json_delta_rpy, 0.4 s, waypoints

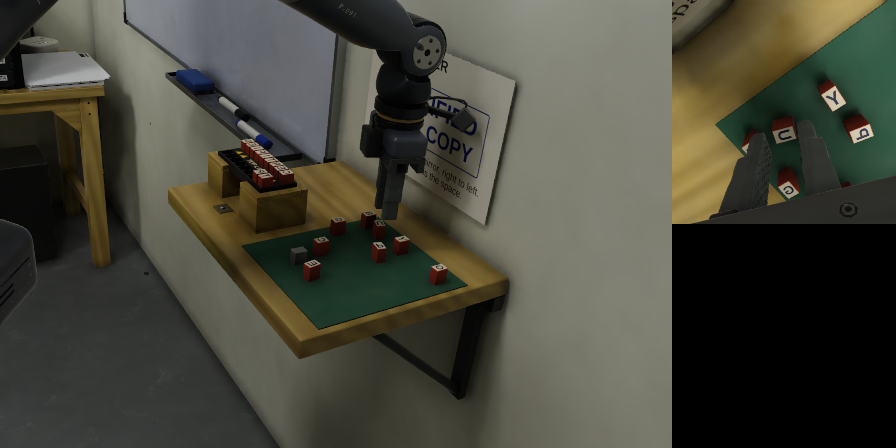R 371 -497 882, -1 1 -100, -95 -31 0, 23. Base. Camera -500 -464 1304, 88 3 -47, 9 -99 9

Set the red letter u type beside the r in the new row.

{"arm": {"position": {"x": -0.1, "y": 0.6, "z": -27.5}, "rotation": {"roll": 0.0, "pitch": 0.0, "yaw": -0.2}}, "base": {"forward": 0.1, "left": 0.0, "turn_left": 0.0}}
